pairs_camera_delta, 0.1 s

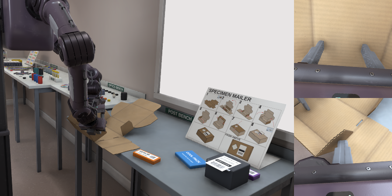R -228 158 1254, 10 45 89, 99 5 -14, 0. L -288 155 1482, 3 99 10, -79 9 -61, 80. Base. Camera 505, 6 -97 -22

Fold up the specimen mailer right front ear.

R: position x=-17 y=-9 z=+19 rotation rx=+0.2 ry=-0.1 rz=+0.1 grip=+1 | L: position x=-1 y=+10 z=+0 rotation rx=-0.6 ry=+0.1 rz=+0.0 grip=+1 | base forward=+0 left=+0 turn_left=+0.0
